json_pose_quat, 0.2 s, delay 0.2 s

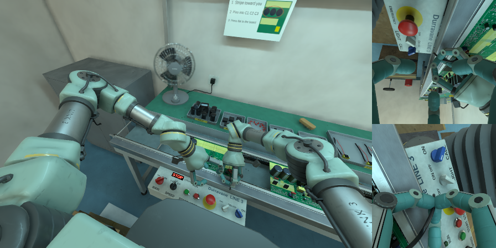R 420 -19 91, -68 -18 -71, -56 75 36, 0, tips 0 -7 132, 5 4 133, -6 5 132. L 393 77 174, 10 -59 -80, 78 54 -30, 55, tips 0 35 136, 31 -18 137, -31 -18 137. Base. Head 22 42. Camera 104 76 685, 68 26 -68, 38 -93 3
{"right": {"position": [0.420, -0.019, 0.091], "rotation": [0.379, 0.352, -0.854, -0.052], "gripper": 0.000, "thumb": [0.000, -0.007, 0.132], "index": [0.005, 0.004, 0.133], "middle": [-0.006, 0.005, 0.132]}, "left": {"position": [0.393, 0.077, 0.174], "rotation": [0.181, 0.401, 0.860, -0.261], "gripper": 0.055, "thumb": [0.000, 0.035, 0.136], "index": [0.031, -0.018, 0.137], "middle": [-0.031, -0.018, 0.137]}, "base": [0.000, 0.000, 0.000], "head": [0.385, 0.734]}

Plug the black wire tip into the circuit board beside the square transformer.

{"right": {"position": [0.434, -0.025, 0.107], "rotation": [0.293, 0.451, -0.843, -0.002], "gripper": 0.031, "thumb": [0.000, 0.018, 0.109], "index": [-0.024, -0.014, 0.094], "middle": [0.022, -0.013, 0.096]}, "left": {"rotation": [0.180, 0.401, 0.860, -0.260]}, "head": [0.384, 0.734]}
